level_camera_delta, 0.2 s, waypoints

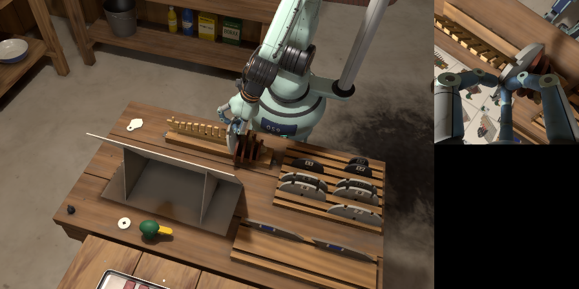R 71 891 806, -26 96 5, 92 26 -29, 8, tips 0 -23 128, 7 2 129, -4 2 129. Base. Camera 1882, 1 77 63, 100 -2 0

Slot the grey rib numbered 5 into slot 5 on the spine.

R506525499501501498492t500512502i498501501m502500500 B500500500
